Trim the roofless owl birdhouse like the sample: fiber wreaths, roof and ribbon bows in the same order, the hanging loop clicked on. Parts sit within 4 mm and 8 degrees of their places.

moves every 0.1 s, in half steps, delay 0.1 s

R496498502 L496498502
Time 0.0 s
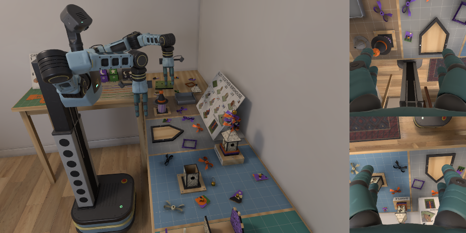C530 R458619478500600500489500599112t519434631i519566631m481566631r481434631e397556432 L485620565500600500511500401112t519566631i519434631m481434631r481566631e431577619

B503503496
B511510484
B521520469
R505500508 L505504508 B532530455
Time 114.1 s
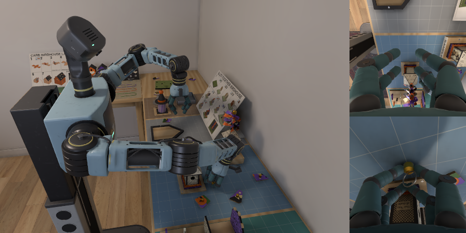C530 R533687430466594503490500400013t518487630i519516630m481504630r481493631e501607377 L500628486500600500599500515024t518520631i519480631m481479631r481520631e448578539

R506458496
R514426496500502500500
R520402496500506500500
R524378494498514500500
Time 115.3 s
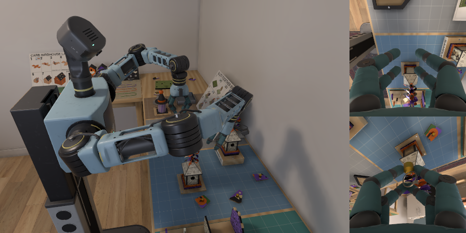C530 R529631432467594511461497408013t518487630i519516630m481504630r481493631e500577363 L500628486500600500599500515024t518520631i519480631m481479631r481520631e448578539

R382466510500516502500e483458464
R398492510
R424506507500504502500
R454508503
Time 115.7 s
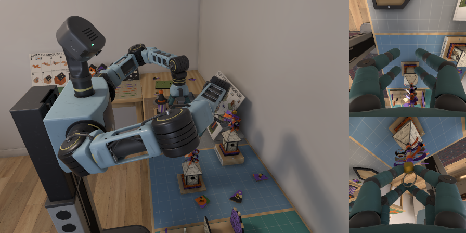C530 R512626434468594513455497411013t518487630i519516630m481504630r481493631e497571355 L500628486500600500599500515024t518520631i519480631m481479631r481520631e449578539

hold
hold
R498504496500500502500
hold
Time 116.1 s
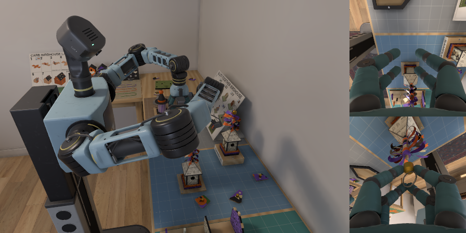C530 R509627434467594513455496411013t518487630i519516630m481504630r481493631e497571355 L500628486500600500599500515024t518520631i519480631m481479631r481520631e449578539

hold
R498504498
R498508498
R498512498502502500500
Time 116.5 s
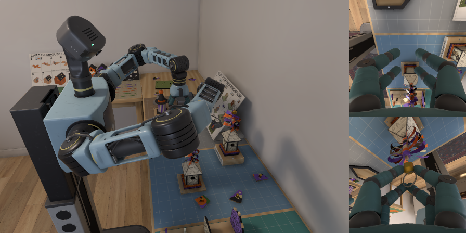C530 R509627434467594512455496411013t518487630i519516630m481504630r481493631e497572355 L500628486500600500599500515024t518520631i519480631m481479631r481520631e448578539

R500516498
R500516498502504500500
R500516498
R498516498
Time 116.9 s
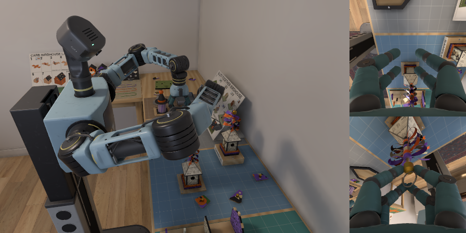C530 R510630435467593514453496412013t518487630i519516630m481504630r481493631e498573355 L500628486500600500599500515024t518520631i519480631m481479631r481520631e448578539

R498516498
R498514498
R498510496
hold
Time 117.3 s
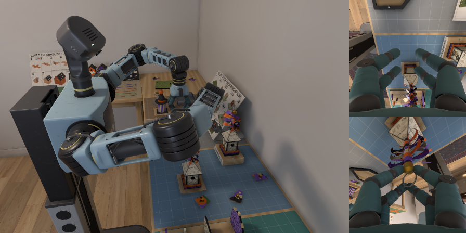C530 R510632435467593514453497412013t518487630i519516630m481504630r481493631e498574355 L500628486500600500599500515024t518520631i519480631m481479631r481520631e448578539

hold
hold
R498500496502500496500t500504498i500492497m500492496r500508496
R496500496504500494500t500501499i500498499m500498499r500502499
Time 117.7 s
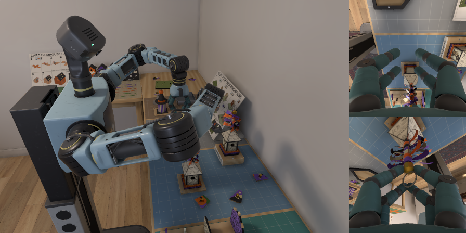C530 R510632435467594514453497412013t518487630i519516630m481504630r481493631e498574354 L500628486500600500599500515024t518520631i519480631m481479631r481520631e448578539

R496500496506500494500t500498500i500502500m500502500r500498500
R498498496504506496500t500497500i500504500m500504500r500496500
R500490498502540498500t500495500i500506500m500508500r500492500
R504480502500580500500t500494500m500512500r500491500
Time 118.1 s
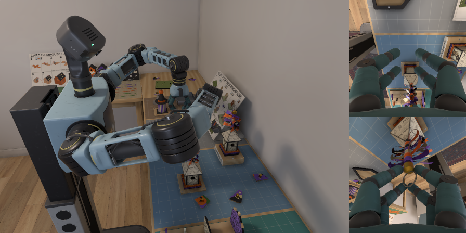C530 R510632435471594518448500415020t518484630i519520631m481508631r481489631e497573352 L500628486500600500599500515024t518520631i519480631m481479631r481520631e448578539

R504474504500610500500t500498500i500501500e471452475
R506476502500618500500t500503501i500496500m500496500r500504500e466444479
R506484500502604500500t500503501i500496501m500496501r500504501e468446491
R506492500502582500500t500503500i500496500m500496500r500504500
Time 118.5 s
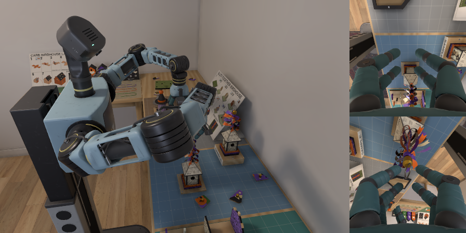C530 R511627436488594531407501463020t518483631i519520631m481512631r481486631e491565346 L500628486500600500599500515024t518520631i519480631m481479631r481520631e448578539

R502500498502550500500t500505500i500496500m500495500r500505500
Ri500495500m500495500r500506500
Rt500504500m500495500
R500504496t500505500i500496500m500495500r500505500
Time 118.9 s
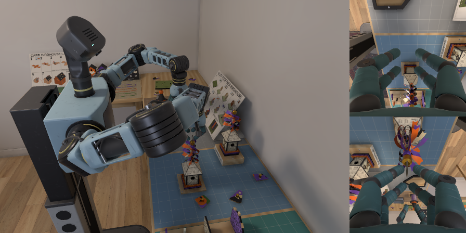C530 R512627436495594534401501484011t518488631i519515631m481508631r481492631e489562344 L500628486500600500599500515024t518520631i519480631m481479631r481520631e449578539

R500508496t500505500i500495500r500504500
R498510496t500505500i500495500
R498514498t500505500i500495500
R498516498i500495500
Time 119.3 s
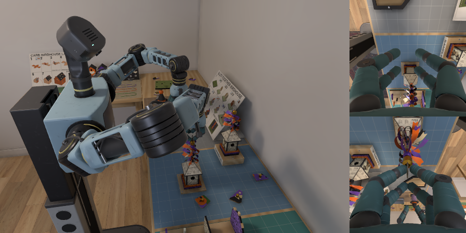C530 R512628436495594534401501484000t518494631i519510631m481507632r481493632e489562345 L500628486500600500599500515024t518520631i519480631m481479631r481520631e448578539

R498518496t500499500i500495500
R498522496t500503498i500496498m500494497r500507497
R498526496t500506497i500492496m500489495r500511495
R498530498500500502500
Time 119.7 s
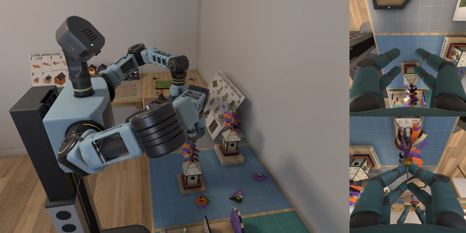C530 R512629436496594534401501484000t518493631i519509631m481506632r481494632e490562345 L500628486500600500599500515024t518520631i519480631m481479631r481520631e449578539

hold
hold
hold
R498518496
R498510496i500492498m500491496
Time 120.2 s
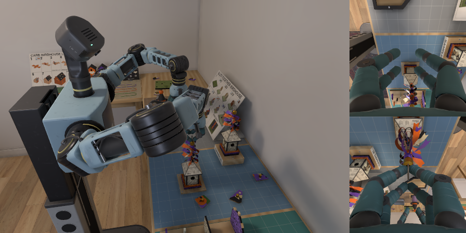C530 R512629436496594533401501484000t518493630i519509630m481506631r481494632e490562345 L500628486500600500599500515024t518520631i519480631m481479631r481520631e449578539

R498504496t501501499i500497499m500497497r500504497
R498498498t501492500i500506500m500508499r500492499
R496498498t500485501i500513501m500516500r500484500
R496494498t500485501i500515501m500515500
